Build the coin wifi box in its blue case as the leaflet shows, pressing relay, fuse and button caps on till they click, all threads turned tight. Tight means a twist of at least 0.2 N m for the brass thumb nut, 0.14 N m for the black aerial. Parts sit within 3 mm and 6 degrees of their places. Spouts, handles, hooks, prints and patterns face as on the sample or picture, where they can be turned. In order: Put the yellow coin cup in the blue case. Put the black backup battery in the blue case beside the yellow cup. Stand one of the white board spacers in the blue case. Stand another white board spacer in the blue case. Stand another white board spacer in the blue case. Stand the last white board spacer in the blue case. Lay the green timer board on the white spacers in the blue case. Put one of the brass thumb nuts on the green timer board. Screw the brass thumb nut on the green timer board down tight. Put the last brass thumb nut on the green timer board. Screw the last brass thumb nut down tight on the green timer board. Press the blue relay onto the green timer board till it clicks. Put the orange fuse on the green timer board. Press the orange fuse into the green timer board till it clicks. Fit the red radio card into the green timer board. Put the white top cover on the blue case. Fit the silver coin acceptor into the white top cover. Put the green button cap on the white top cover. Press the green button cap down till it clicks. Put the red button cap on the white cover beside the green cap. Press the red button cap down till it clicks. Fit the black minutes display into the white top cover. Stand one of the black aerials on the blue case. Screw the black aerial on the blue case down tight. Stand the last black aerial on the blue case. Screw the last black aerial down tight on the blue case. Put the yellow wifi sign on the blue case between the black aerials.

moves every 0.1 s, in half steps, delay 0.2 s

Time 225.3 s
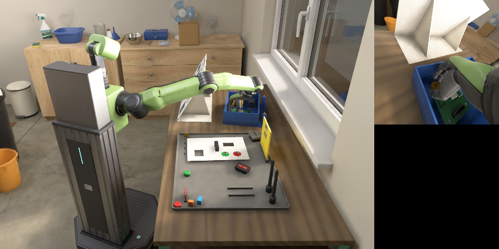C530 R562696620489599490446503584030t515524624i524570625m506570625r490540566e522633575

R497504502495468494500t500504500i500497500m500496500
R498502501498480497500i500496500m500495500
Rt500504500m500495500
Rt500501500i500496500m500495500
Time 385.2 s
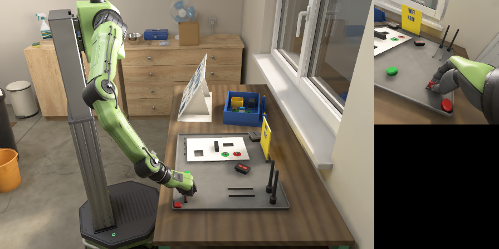C530 R497699465510596527600491497002t515538625i524555626m506555626r490540566e430601476

Rt507547468i494477486m498478485
Rt507545470r500500497
R500498500i492477488m500478486r500500497
R502490500i493476487e500492500
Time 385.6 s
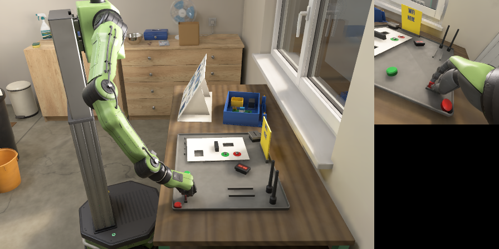C530 R497699465510596527600491497000t515540624i526553625m504554625r490540563e430601476

R502480500r500501497e500482500
R500474502e500476502
R500482502i494475486r500501497e498484502
hold
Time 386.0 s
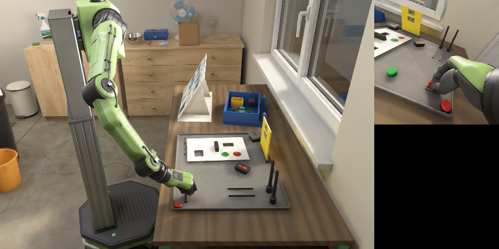C530 R497697465509596528600491497000t516541624i524554625m507555625r490541560e430599476

hold
Rr500501498
hold
hold
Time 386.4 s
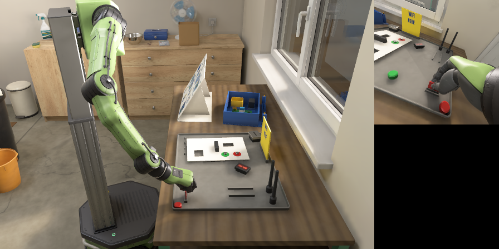C530 R497695466510596527600491497000t516541624i523554625m507555625r490542557e430597476

hold
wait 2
R508484501502496500500
R518472502504494501500
R543476508501500496500
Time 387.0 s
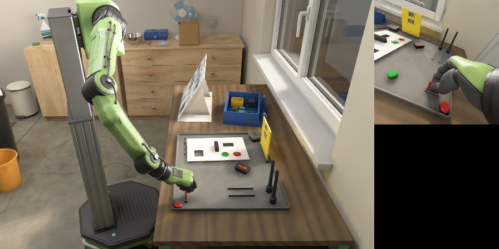C530 R497695465510596527600491497000t516542624i523554625m507555625r490543555e430597476

R566488517495508489500
R588494523492514485500
R595496526490518483500
R599494529490522483500
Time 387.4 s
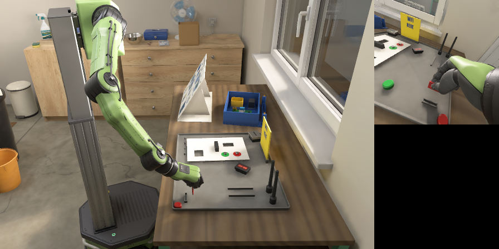C530 R506690467513595528599488497000t516542623i523554625m507555625r490543555e433595476

R599490531490524483500
R596484534492524485500
R596482538492524487500t506542471m497477485r500501500
R593476542493526489500
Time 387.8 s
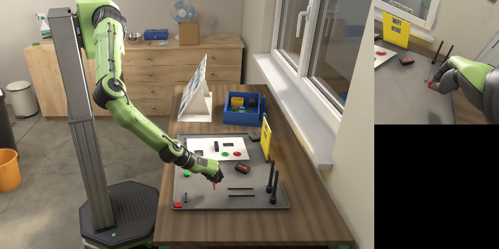C530 R527689472527594518596476483000t516542623i523554625m507555625r490543555e437603480

R591470546495526491500
R586464549499526494500
R584460553501526494500
R579456557502524496500
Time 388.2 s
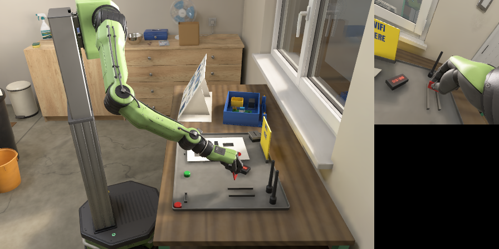C530 R546684481537593508589467468000t516542623i523554625m507555625r490543555e443611487

R573452560502522500500
R566448565504520502500
R560444568506518503500
R551442571508516503500t505542472i494474486
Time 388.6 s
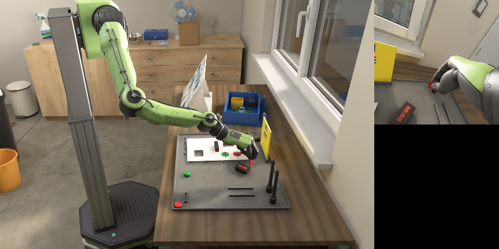C530 R563675492540592502581466452000t516542623i523554625m507555625r490543555e453619497

R545442572509514505500
R541442576511512507500
R535444577511510507500
R527450570511506507500
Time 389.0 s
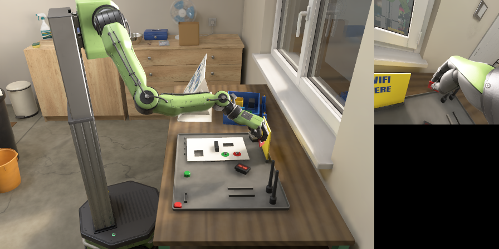C530 R574663507538593502575471441000t516542623i524554625m507555625r490543555e464622508

R520458561509504507500
R514470550507502507500
R507480539505500505500
R503490523504500502500
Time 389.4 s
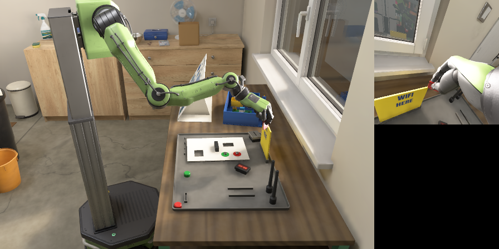C530 R580653522533594508573480435000t516542623i524554625m507555625r490543555e473623519

hold
hold
hold
hold
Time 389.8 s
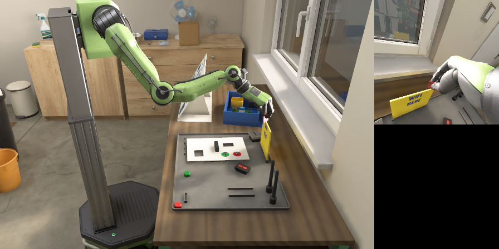C530 R581650527531595510573483434000t516542623i524554625m507555625r490543555e476623523

hold
R500502500
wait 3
B500500504
B500500514
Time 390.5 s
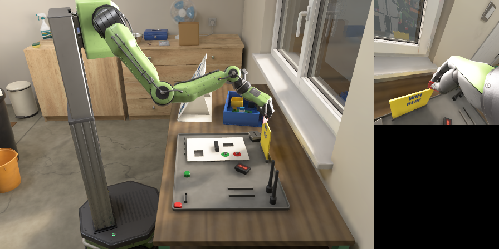C530 R581650527531595510573483434000t516542623i524554625m507555625r490543555e476623523

B500500530
B500500546
R501498504 B500500559
R501498504 B500500568
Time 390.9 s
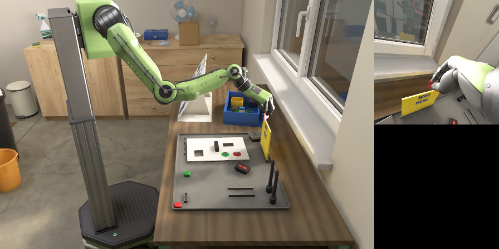C530 R584650538530595512577483438000t516542623i524554625m507555625r490543555e479623526

Rt505541473 B500500573
R499500502 B500500574
B500500572
B500500564
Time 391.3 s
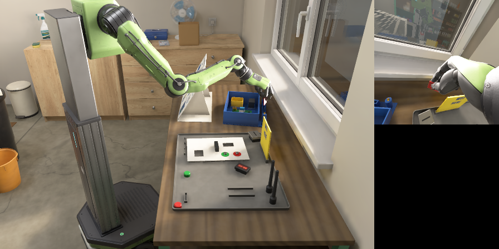C530 R590650577527595518588484455000t516542623i524554625m507555625r490543555e489623543

B500500554
R499498497 B500500541
B500500526
R499500497
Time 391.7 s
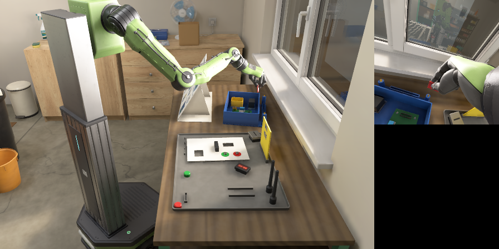C530 R589650612523595522594484471000t516542623i524554625m507555625r490543555e496623561

R501500496
hold
hold
hold
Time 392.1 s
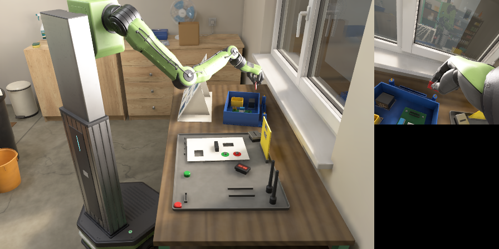C530 R588650617523595523595483474000t516542623i524554625m507555625r490543555e497623566

hold
R493498517502500504500
R488502533503498507500
R484526535504498508500
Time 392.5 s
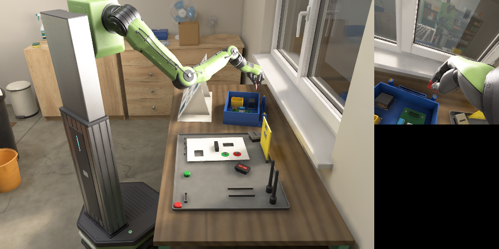C530 R588650617523595523595483474000t516542623i524554625m507555625r490543555e497623565

R484556528506496506500
R490582515506496506500
R496596507505494503500
R498598503505494503500
